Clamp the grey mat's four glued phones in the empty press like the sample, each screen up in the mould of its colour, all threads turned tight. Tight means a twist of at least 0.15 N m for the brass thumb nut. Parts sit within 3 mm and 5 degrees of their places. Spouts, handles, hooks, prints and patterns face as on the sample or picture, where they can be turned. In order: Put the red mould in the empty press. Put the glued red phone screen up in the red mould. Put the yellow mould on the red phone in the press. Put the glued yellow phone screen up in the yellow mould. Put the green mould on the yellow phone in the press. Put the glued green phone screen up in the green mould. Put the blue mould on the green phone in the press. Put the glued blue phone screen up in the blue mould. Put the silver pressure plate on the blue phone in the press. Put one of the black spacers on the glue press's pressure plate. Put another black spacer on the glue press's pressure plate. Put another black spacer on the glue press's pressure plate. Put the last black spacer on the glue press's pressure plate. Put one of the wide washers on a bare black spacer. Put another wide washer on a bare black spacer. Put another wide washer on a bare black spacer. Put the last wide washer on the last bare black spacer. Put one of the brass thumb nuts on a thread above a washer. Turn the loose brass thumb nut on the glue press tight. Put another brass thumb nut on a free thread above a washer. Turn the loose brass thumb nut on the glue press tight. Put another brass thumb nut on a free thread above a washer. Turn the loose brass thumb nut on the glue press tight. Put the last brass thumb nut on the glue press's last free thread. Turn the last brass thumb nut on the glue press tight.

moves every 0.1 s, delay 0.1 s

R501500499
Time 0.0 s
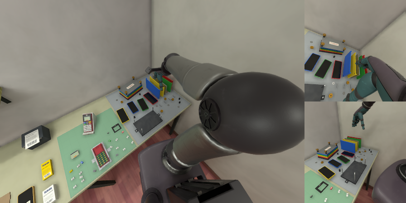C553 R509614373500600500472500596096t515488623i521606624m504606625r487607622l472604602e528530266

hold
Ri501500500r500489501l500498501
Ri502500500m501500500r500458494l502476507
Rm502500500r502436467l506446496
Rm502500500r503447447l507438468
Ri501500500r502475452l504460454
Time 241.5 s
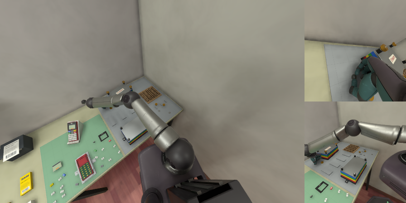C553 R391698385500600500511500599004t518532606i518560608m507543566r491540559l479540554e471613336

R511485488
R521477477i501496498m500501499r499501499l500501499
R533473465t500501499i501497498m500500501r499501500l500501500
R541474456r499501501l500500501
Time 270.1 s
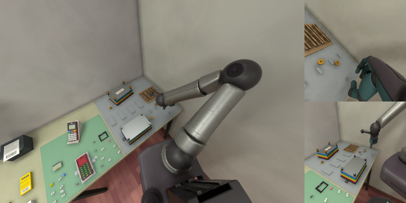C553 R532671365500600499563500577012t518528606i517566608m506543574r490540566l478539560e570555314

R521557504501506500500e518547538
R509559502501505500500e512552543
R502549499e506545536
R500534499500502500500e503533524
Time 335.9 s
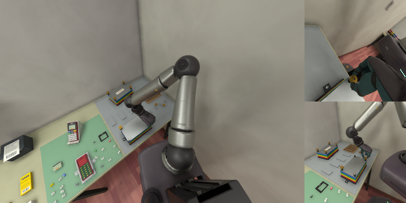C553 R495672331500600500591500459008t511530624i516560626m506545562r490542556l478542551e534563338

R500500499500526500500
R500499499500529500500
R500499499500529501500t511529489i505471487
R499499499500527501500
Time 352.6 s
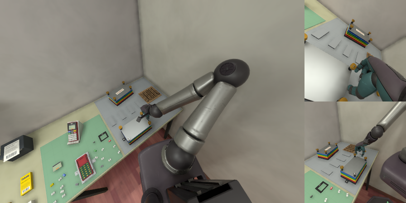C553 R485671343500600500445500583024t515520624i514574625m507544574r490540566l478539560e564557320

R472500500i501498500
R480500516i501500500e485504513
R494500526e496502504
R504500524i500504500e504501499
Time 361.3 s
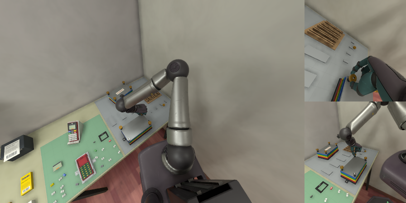C553 R478673351500600500589500546005t514532623i530559625m507545563r490543556l478542550e526571344

R499499503500502500500
Rt517528488i501474488
hold
Rt514522492i501479492
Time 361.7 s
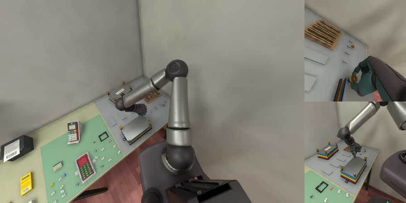C553 R478673351500600500590500544007t512531624i518562625m507545563r490543556l478542550e526571344

Rt505508498i500493498
Rt499499500i500501500
Rt500497500i501503500
Rt501495500i501504500
Rt503490500i499510500m500499505r500498504l500498504
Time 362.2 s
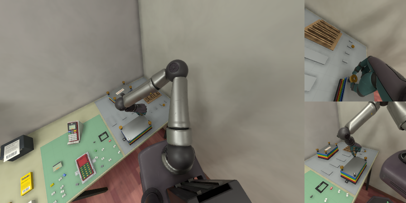C553 R478673351500600500590500544012t511528624i518565625m507545563r490543556l478542550e526571344

Rt504492500i498509500m500499506r500499503l500499503
Rt503496501i497505500m499500506r500498507l501498506
Ri498500500m499500506r500500504l501499502
Rm499500505r500500504l501498503
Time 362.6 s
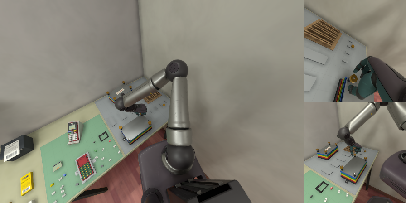C553 R478673351500600500590500544023t514521624i516573625m506544570r490541562l478540556e526571344

Rt501499500i500501500m500499504r500500502l501499503
R501496499m500500502r500500502
R501491499r500500502
R501484499i499500500m500500501r500500502l500500501
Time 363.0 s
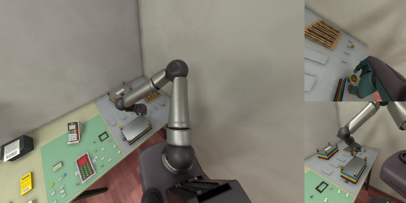C553 R478672351499600500590500544024t515520624i516574625m506544574r490541565l479539558e526571343

R503480501500499500500r500499501
R513479508500494500500r500499501
R525482517500488500500l500501501e533484486
R542487529500482500500e550484481
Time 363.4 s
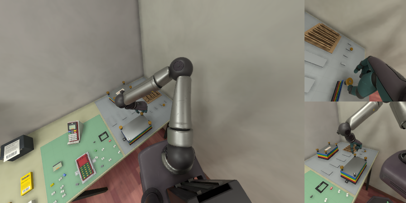C553 R482665354500600500587500549024t515520624i515574625m506543574r490540566l479539559e533565340

R554491538500478500500e561485476
R562495543500477500500
R564498545501476500500
R564502545501475500500
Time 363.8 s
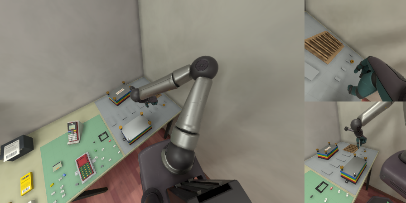C553 R501663369499600499571501571024t515520624i515574625m506543574r490540566l478539560e554560330

R563507544501474500500e557502468
R559519541501473500500e554513476
R552533536501472500500e548525486
R534551524501474500500e538537502
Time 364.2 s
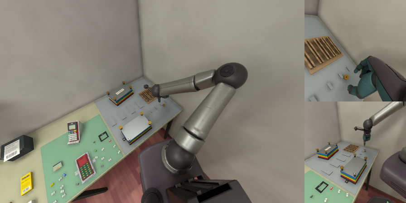C553 R522669384500600499544501590024t515520624i515574625m506543574r490540566l478539560e573564321

R516561511501478500500e528545514
R503555502500485500500e517542519
R499540499
R499522498
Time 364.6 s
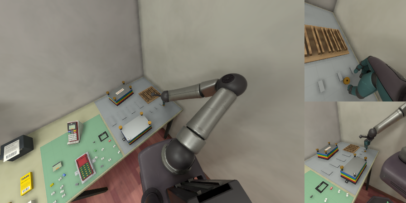C553 R526687387500600499524501597024t515520624i515574625m506543574r490540566l478539560e580577326

R499510498501499501500
hold
hold
R500499499
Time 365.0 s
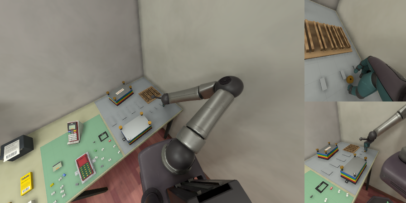C553 R526690387499600500523500597024t515520624i515574625m506543574r490540566l478539560e581580327

R500500499
R500504499
R500509500
R500511500
R500510499
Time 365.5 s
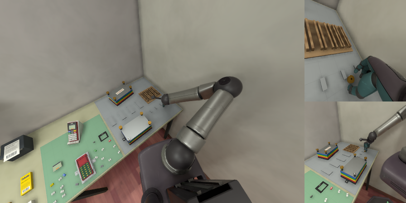C553 R526692387499600500523500597024t515520624i515574625m506543574r490540566l478539560e581582328

R500506499
hold
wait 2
Rt500505500i500495500
hold
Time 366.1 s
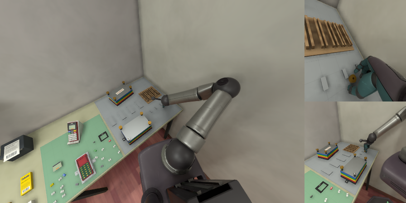C553 R526694387499600500523500597023t515521624i515573625m506543574r490540566l478539560e581583329

Rt500505500i500495500
Rt500504500i500494500
Rt500504500i500494500
Rt500504500i500494500
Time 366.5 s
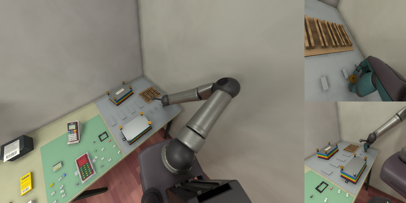C553 R526694387499600500523500597013t515527624i515566626m506543574r490540566l478539560e581583329

Rt500504500i501494500
Rt500502500i501494500
Rt500505499i501493498m500500499r500500499l500500499
Rt501512497i502488496m500500497r500500497l500500497
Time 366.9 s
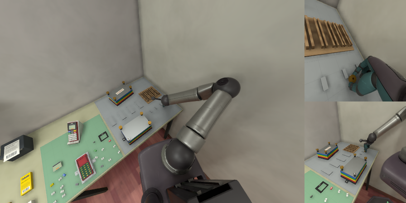C553 R526694387499600500523500597010t515527625i516562626m506543574r490540566l478539560e581583329

Rt501519494i502484494l501500497
Rm500500497r500500497
R500495499t501519494i502483494m500500497r500500497l501501498
R500488499m500500497l501501498
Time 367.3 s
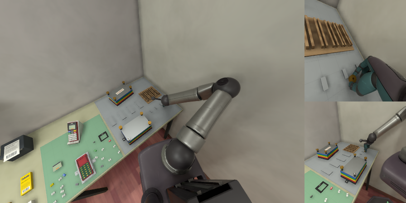C553 R526694387499600500523500597008t515529624i515562625m506544571r490540562l479540557e581583329

R500471499m500500497r500500497l500500498e497477488
R500450499m500500497r500500497l500500498e494459476
R495436493500501500500e489448468
R487433482m500500497r500501497l500501498e483444464
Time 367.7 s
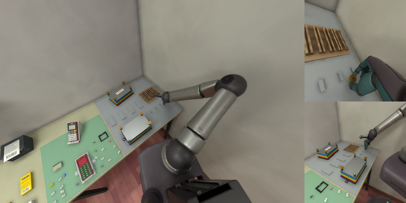C553 R526679386499600500524500597008t515529624i515562626m506544567r490540559l479540554e579571321

R475444468e479451468
R465461454499501500500m500500497l500501498e477462477
R457477444e475473489
R454489439m500501498r500501499l500501498e473482500
